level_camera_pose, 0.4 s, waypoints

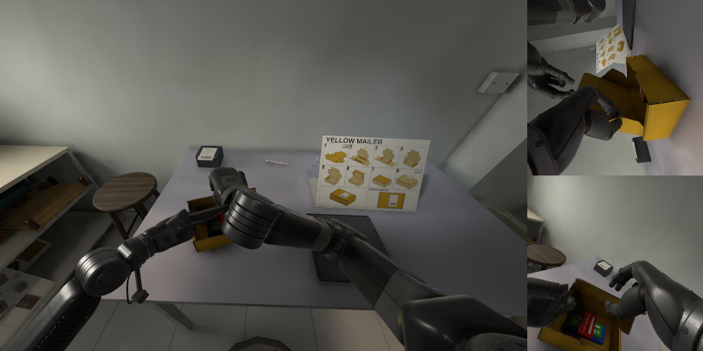R -113 342 323, -30 87 39, -26 -47 85, 27, tips 15 26 124, 24 67 125, 6 68 125, -10 40 66, -22 39 60. L -213 461 326, -3 46 89, -97 20 -14, 0, tips 15 -40 122, 23 -49 125, 6 -54 123, -10 -43 56, -22 -42 51. Base. Head -15 36. Camera 592, 1 65 76, 100 -2 0
R472586331470587539474453585027t500500500i500500500m500500500r500500500l500500500 L447615332497546589403520486000t500500500i500500500m500500500r500500500l500500500 B500500500 E500500

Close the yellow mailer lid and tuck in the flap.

R471591335470587539475453585017t500506500i500495500m500496500r500500501 L447616332496547588403520486000t507474488i492527483m500503499l501501501
